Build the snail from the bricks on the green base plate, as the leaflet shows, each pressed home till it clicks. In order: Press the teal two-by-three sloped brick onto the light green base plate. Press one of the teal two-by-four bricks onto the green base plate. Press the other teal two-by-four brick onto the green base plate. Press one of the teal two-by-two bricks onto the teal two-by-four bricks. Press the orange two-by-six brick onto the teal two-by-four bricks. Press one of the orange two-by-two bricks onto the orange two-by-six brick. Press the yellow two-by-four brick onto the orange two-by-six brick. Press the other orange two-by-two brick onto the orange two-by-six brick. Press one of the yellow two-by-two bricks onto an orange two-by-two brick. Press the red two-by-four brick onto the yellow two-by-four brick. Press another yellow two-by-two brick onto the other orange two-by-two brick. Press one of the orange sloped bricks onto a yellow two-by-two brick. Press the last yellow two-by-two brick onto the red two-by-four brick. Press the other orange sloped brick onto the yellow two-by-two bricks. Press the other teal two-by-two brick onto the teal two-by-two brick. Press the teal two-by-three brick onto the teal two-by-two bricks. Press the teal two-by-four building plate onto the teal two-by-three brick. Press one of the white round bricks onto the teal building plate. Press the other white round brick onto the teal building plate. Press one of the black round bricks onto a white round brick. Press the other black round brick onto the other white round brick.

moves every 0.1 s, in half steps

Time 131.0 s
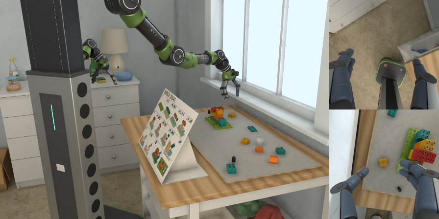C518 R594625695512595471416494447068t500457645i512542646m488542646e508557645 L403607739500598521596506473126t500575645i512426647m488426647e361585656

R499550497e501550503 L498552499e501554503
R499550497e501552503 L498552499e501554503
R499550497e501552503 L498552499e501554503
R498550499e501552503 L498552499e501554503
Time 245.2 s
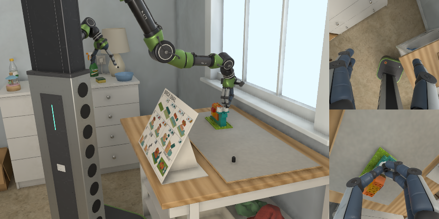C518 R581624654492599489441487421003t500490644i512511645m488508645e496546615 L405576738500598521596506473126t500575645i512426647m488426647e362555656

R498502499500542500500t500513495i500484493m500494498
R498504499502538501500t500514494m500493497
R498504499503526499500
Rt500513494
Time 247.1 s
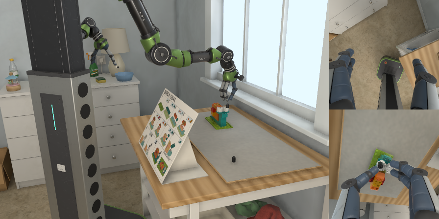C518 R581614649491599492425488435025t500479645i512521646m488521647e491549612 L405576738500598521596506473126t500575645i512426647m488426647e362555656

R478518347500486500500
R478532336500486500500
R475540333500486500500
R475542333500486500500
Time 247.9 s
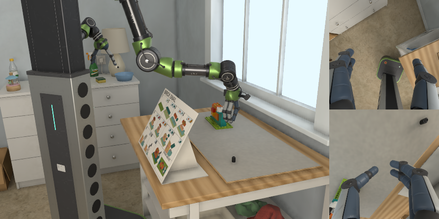C518 R574626595493599492437490423025t500478645i512521646m488521647e482552597 L405576738500598521596506473126t500575645i512426647m488426647e362555657

R475542333500484500500
R477542333500484500500
R479546343500486500500
R481546359500488500500
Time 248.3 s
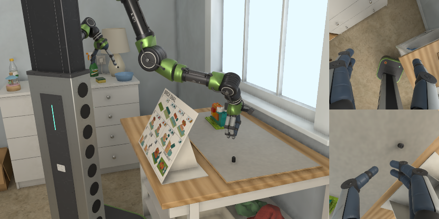C518 R571633570494600492443490418025t500478645i512521646m488521647e488550588 L405576738500598521596506473126t500575645i512426647m488426647e362555657

R483542393500492500500
R489534429498494499500
R492526464
R496520485498498499500
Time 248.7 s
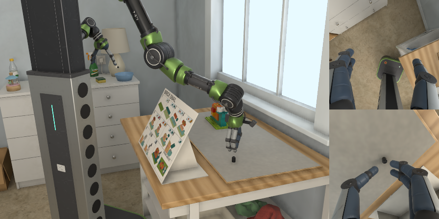C518 R569640552494600492447490416025t500478645i512521646m488521647e495546580 L405576738500598521596506473126t500575645i512426647m488426647e363555657

R495514496
hold
hold
hold
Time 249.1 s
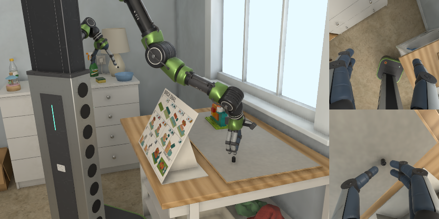C518 R569642552495600492447490416025t500478645i512521646m488521647e496545579 L405576738500598521596506473126t500575645i512426647m488426647e363555657

hold
R498520499
R496540498
R496548498
R496538498501500498500t500504500i500497500m500495499
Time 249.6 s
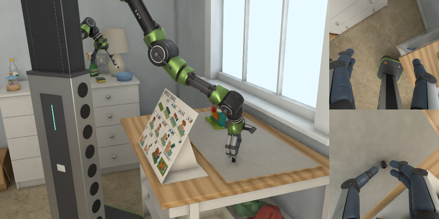C518 R569648552494599492447490416025t500478645i512521646m488521647e500543577 L405576738500598521596506473126t500575645i512426647m488426647e363555657

R498522499t500505500i500496501m500494500
R498510499
Rt500505500i500496500m500495500
Rt500505500i500494500m500495500
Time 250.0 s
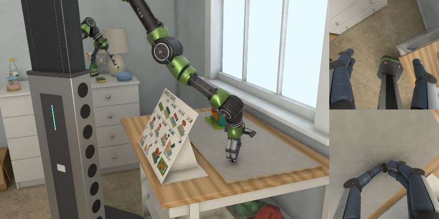C518 R569651552495600492447491416016t500483645i512518647m488515647e503541575 L405576738500598521596506473126t500575645i512426647m488426647e363555657

Rt500505500i500494500m500495500
Ri500495500
Rt500508496i500494497m500493497
Rt500514493i500490495m500488495
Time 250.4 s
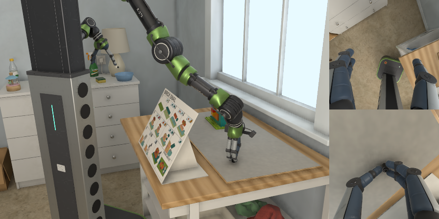C518 R569651552495600492447491416008t500487646i512512647m488512647e503540575 L405576738500598521596506473126t500575645i512426647m488426647e363555657

R497488501t500513494i500492496m500489495
R497476503500498500500t500511496i500492497
R495466515500492500500
R496460533500482500500
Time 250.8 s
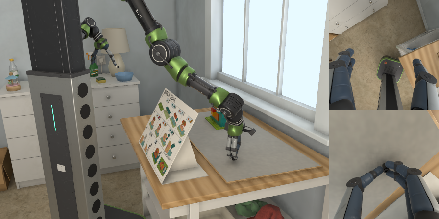C518 R569648552495600492448491415004t500490644i512511646m488510646e499543577 L405576738500598521596506473126t500575645i512426647m488426647e362555657

R497452573500462500500
R499446612500442500500
R497442642500428500500t500511494i500491496m500489495
R496444657500420500500t500512494i500490496m500488495
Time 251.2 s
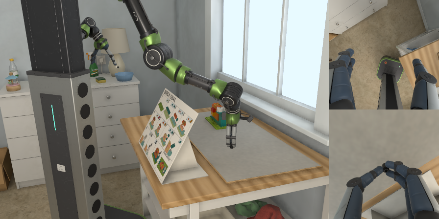C518 R569640568498600491474490404004t500490644i512511646m488510646e492548586 L405576738500598521596506473126t500575645i512426647m488426647e363555657

R496446663500416500500t500513494
R497448666502414501500t500514494i500489496m500487495
R495448665501414503500t500514493i500488495m500486494
R497448666501414503500
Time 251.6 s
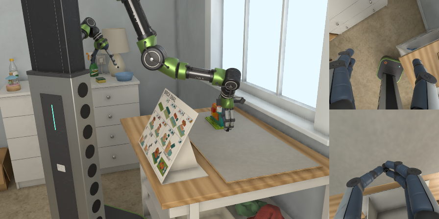C518 R568631595502599490522490403003t500490644i512511646m488510646e489550596 L405576738500598521596506473126t500575645i512426647m488426647e362555657

R497448666502416501500t500514494
R499448667502416501500i500489495
R501448666503416499500
R505450663501418498500
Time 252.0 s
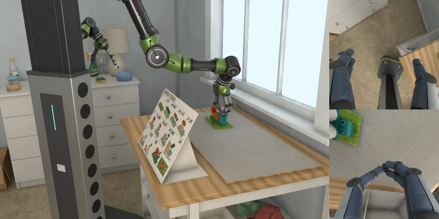C518 R568623623507599492565489425003t500490644i512511646m488510646e492549604 L405576738500598521596506473126t500575645i512426647m488426647e362555657

R502462655503422499500
R499476641502428501500t500513494i500490496m500487494
R495494608501444503500t500510495i500492497m500489495
R492508571501460503500t500508497i500493498m500490496
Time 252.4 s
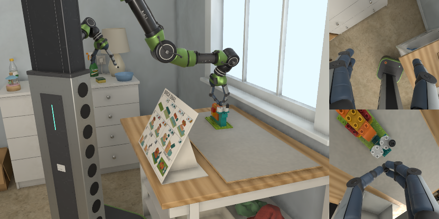C518 R569618647509599496590490458004t500490644i512511646m488510646e499545614 L405576738500598521596506473126t500575645i512426647m488426647e362555656

R492516536i500494498m500491496
R494518513
R497510503500498500500
hold
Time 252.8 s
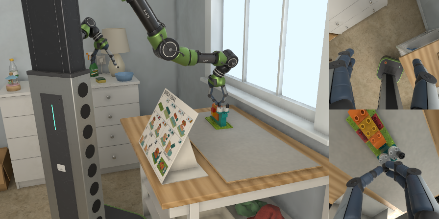C518 R568621652509600497594490466004t500489644i512511646m488510646e501544617 L405576738500598521596506473126t500575645i512426647m488426647e362555656

hold
Rt500508497
Rm500492497
hold
hold
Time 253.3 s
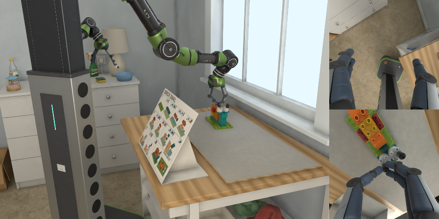C518 R568621652509600496594490467004t500489645i512511646m488510646e501544617 L405576738500598521596506473126t500575645i512426647m488426647e362555656

hold
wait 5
R496504498
R496508498499500497500
R496508498
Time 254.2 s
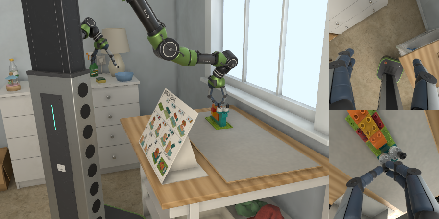C518 R568622652509599496594490467004t500489645i512511646m488510646e501544617 L405576738500598521596506473126t500575645i512426647m488426647e362555656

R496506498
R497504497501508498500
R497502497501514498500
R497502497500522500500
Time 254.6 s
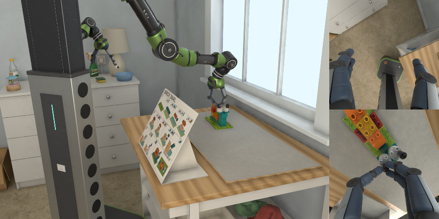C518 R568623651510599496592489462004t500489645i512511646m488510646e500544616 L405576738500598521596506473126t500575645i512426647m488426647e362555656

R497502497500520500500m500491496
R498502499500502500500t500509496m500490495
R498502499500480500500
R498502499500476500500t500510496m500490496
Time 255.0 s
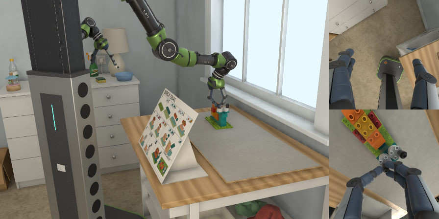C518 R568623651510599496592489463004t500489644i512511646m488510646e500544616 L405576738500598521596506473126t500575645i512426647m488426647e362555656

R498500499t500512495i500491497m500489495
Rt500513494i500490496m500487495
hold
hold
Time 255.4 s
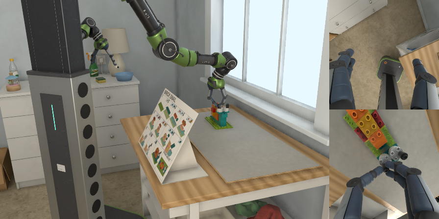C518 R568623651510599496594489467004t500490644i512511646m488510646e501544617 L405576738500598521596506473126t500575645i512426647m488426647e362555656

R498500499500508500500
R498502499500522500500
R498502499500536500500
R499502502500546500500
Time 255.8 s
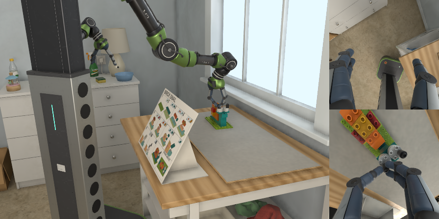C518 R568624651509599495589489455003t500490644i512511646m488510646e500544616 L405576738500598521596506473126t500575645i512426647m488426647e362555656

R500502500500532500500t500512495i500491496m500488494
R498502499501502498500
R498502499501474498500
R496502498500458500500
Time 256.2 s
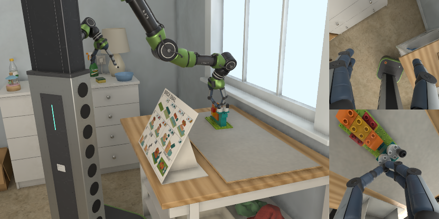C518 R568624652510599495588489454003t500490644i512511646m488510646e499545616 L405576738500598521596506473126t500575645i512426647m488426647e362555656

R498502499500470500500
R498502499500498500500t500513494i500490496m500487494
R500504500500524500500
R500504500500540500500
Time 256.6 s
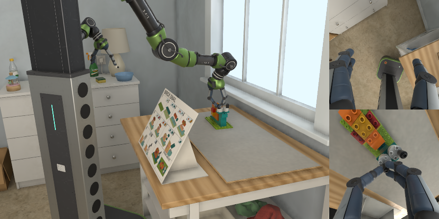C518 R568624651510599494588489454003t500490644i512511646m488510646e500544616 L405576738500598521596506473126t500575645i512426647m488426647e362555657

Rt500514494i500489496m500486494
R498502499502502501500
R498502499502476501500t500515493
R498504499500458500500t500514493
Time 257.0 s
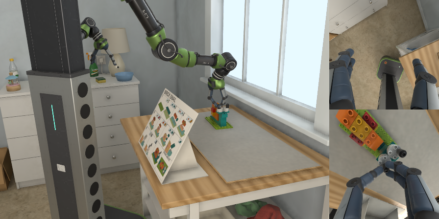C518 R568624652510599495588489454003t500490644i512511646m488510646e500544616 L405576738500598521596506473126t500575645i512426647m488426647e362555657

R498504499500462500500t500515493i500488495m500487495
R498504499500474500500
hold
hold
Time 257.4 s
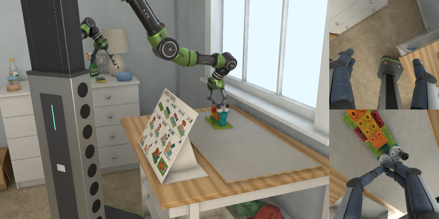C518 R567624651510599496594489466003t500490644i512511646m488510646e501544617 L405576738500598521596506473126t500575645i512426647m488426647e362555657

hold
hold
R498498499t500512494i500490496m500489496
Rt500503498i500498498m500498498
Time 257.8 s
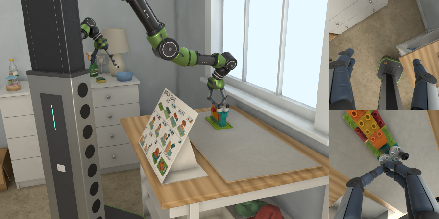C518 R567624651510599496594489467003t500490644i512511646m488510646e501544617 L405576738500598521596506473126t500575645i512426647m488426647e362555657

R498498499t500492501i500507500m500507500
R498496499t500489502i500509501m500510501
Rt500488502i500510501m500511501
R498490499t500494501i500506501m500507501
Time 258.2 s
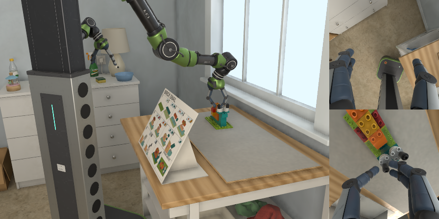C518 R568624652510599496594489467024t500479645i512520646m488520646e501544617 L405576738500598521596506473126t500575645i512426647m488426647e362555657

R496468498i500502500m500502500
R501446498501500498500t500496500i500504500m500504500
R521446503505506489500t500488500i500512500m500512500
R539464500507512481500
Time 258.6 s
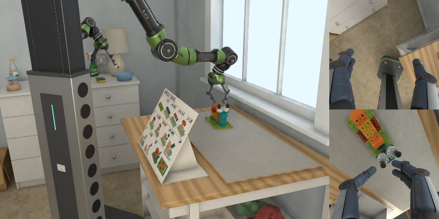C518 R569617652513599497593487465040t500471646i512528647m488528647e499545616 L405576738500598521596506473126t500575645i512426647m488426647e362555656

R549478465506520483500t500492500
R548482419504526491500m500503500
R535498371500530504500
R518520345498530514500
